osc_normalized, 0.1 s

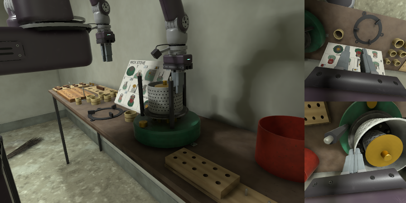R 441 -132 192, -1 0 -100, -9 100 1, 4. L 362 266 299, 1 0 -100, -1 100 0, 30. Base. Camera -36 -625 352, 57 77 -28, 80 -60 -6

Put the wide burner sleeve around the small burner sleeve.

[0.001, 0.000, -0.004, -0.008, 0.000, 0.000, 0.60, 0.000, 0.000, 0.000, 0.000, 0.000, 0.000, 0.36, 0.000, 0.000, 0.000]
